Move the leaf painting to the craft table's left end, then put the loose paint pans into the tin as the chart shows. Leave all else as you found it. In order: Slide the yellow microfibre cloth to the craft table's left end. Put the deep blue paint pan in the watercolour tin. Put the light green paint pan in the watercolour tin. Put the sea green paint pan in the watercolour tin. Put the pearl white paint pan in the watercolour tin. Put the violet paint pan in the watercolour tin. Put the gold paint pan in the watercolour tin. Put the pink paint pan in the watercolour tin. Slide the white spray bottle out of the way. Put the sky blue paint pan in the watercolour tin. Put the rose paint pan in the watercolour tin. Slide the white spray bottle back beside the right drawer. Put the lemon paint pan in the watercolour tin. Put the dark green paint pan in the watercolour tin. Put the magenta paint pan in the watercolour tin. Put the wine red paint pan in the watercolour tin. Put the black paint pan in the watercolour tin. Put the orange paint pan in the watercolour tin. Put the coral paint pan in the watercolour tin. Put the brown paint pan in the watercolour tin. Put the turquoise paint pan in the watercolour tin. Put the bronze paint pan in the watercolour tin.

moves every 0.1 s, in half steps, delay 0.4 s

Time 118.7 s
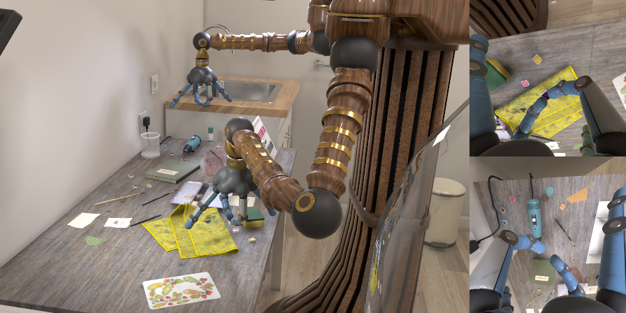C519 R468633810500600500551500414020t500480663i644500660m500520663r354500657e572560810 L501669597495600502547504412010t500514663i637500664m500485663r363500665e544616500

L483498547503434503500e429482538
L482498547503436503500e428480540
L482500547503436503500e429478542
L482498547503434503500e429474547
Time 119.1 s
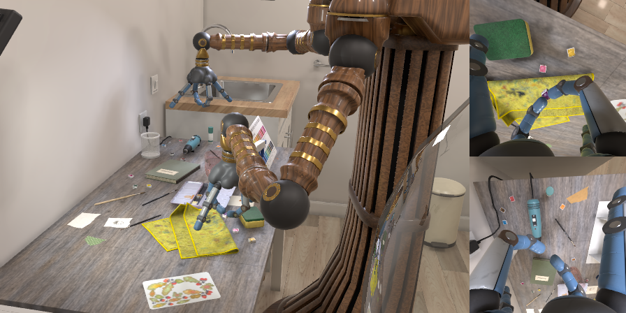C519 R468633810500600500551500414020t500480663i644500660m500520663r354500657e572560810 L497669608493600501584506446010t500514663i637500664m500485663r363500665e528614508

L482498549503434503500e435478551
L481498550503434503500e446488556
L481498550502436504500e443482560
L480498553502436504500e445482564
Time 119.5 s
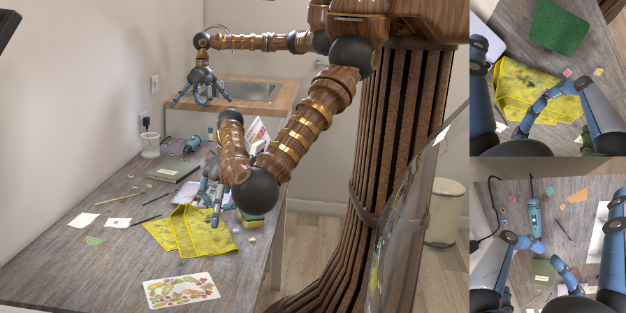C519 R468633810500600500551500414020t500480663i644500660m500520663r354500657e572560810 L493669619492600498599508494010t500514663i637500664m500485663r363500665e512610517

L479500557502434504500e451486567
L478500560502434504500e469506573
L476498561502436504500e488528577
L474504566499436503500e498540584
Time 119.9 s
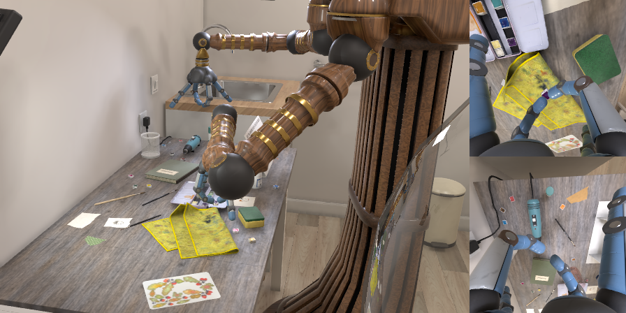C519 R468633810500600500551500414020t500480663i644500660m500520663r354500657e572560810 L488669630492600495590510543010t500514663i637500664m500485663r363500665e498606530

L475512563499438503500e502538584
L485530541500450504500e512534556
L494542516500466504500e518530525
L500530500502482504500e514518507
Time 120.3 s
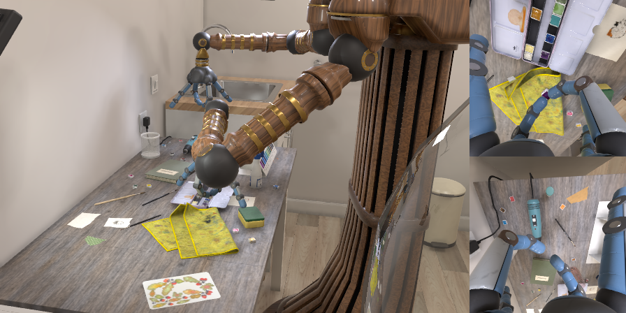C519 R468633810500600500551500414020t500480663i644500660m500520663r354500657e572560810 L483669643494599491557511582010t500514663i637500664m500485663r363500665e492608546

hold
Lt500499500i500500501m500503498
hold
hold
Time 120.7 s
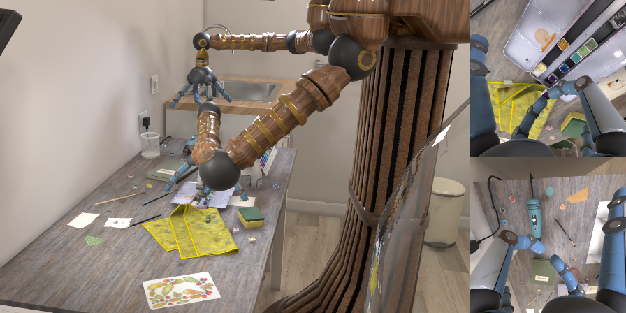C519 R468633810500600500551500414020t500480663i644500660m500520663r354500657e572560810 L479674653497599487524513596010t500514663i637500664m500485663r363500665e494615559

hold
hold
hold
hold
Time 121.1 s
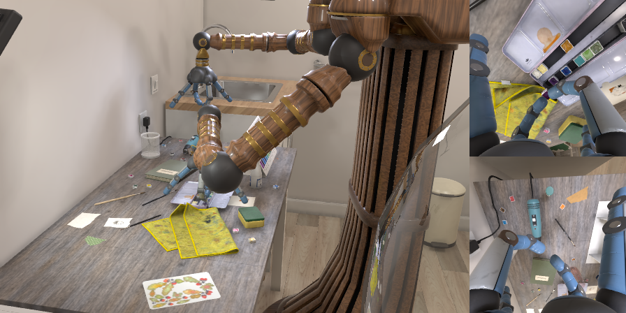C519 R468633810500600500551500414020t500480663i644500660m500520663r354500657e572560810 L479676653496599488519513597009t500515663i638500664m500486663r363500665e495616559

L495512504482502504500
L493522510466502508500
L495520509475502507500
L500514504491500504500
L503508501499500503500
